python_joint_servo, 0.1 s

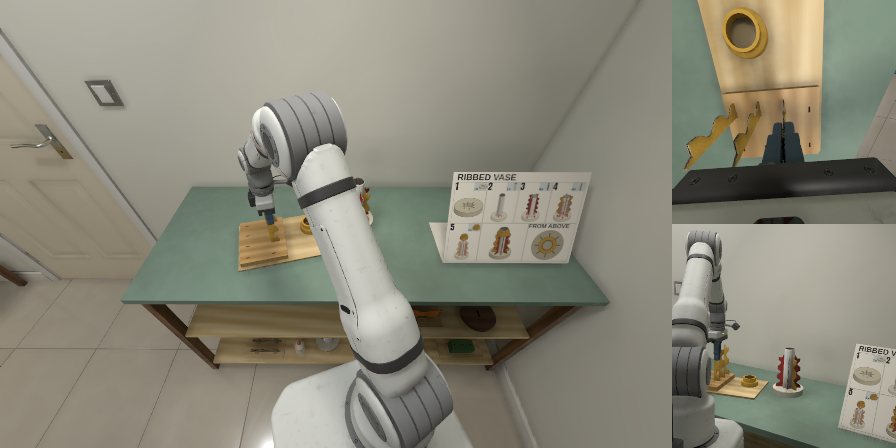R joints -14 37 91 0 51 -72, 632 138 936, 1 0 -100, -100 7 -1, 3. Torso joints 492. Camera 0 125 1525, 66 -22 -71, -31 -95 0
arm.servo_j([-0.237, 0.649, 1.588, -0.002, 0.895, -1.265])
arm.gripper.move(0.003)
torso.move(0.492)

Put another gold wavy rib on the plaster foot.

arm.servo_j([-0.238, 0.645, 1.586, -0.002, 0.902, -1.265])
arm.gripper.move(0.000)
